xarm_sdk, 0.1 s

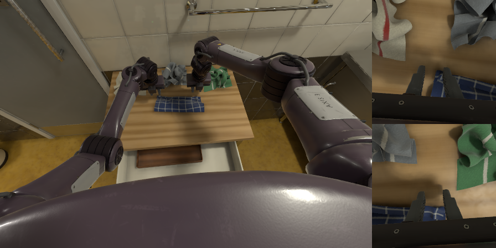R 657 -122 158, 23 0 -97, 0 -100 0, 30. L 660 94 157, 22 0 -97, 0 -100 0, 30. Base. Camera 122 -7 787, 47 -5 -88, -11 -99 0
right.set_servo_cartesian([656.8, -121.7, 157.9, -179.9, -13.2, -0.3])
right.set_gripper_position(231)
left.set_servo_cartesian([660.0, 94.2, 157.5, -179.9, -13.0, -0.2])
left.set_gripper_position(235)
base.move(0.0, 0.0, 0.0)

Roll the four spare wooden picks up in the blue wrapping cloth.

right.set_servo_cartesian([655.0, -122.0, 169.3, -179.9, -13.1, -0.3])
left.set_servo_cartesian([658.5, 95.7, 168.8, -179.8, -12.9, -0.3])
